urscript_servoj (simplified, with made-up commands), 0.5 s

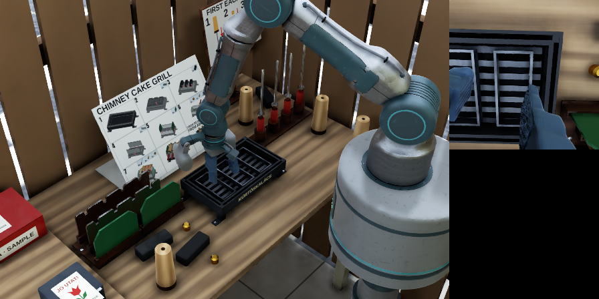R joints -1 52 111 -1 17 39, 521 9 110, 0 -1 -100, 59 80 -1, 56. Torso joints 318. Base. Camera -3 1202 1325, 29 -70 -65, -92 -38 0
servoj([-0.0217, 0.9044, 1.9421, -0.0172, 0.2955, 0.6751])
rq_move(97)
set_torso([0.318])
set_base([0.000, 0.000, 0.0000])

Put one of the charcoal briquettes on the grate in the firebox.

servoj([-0.1451, 0.9244, 1.9144, -0.0211, 0.3027, 1.1613])
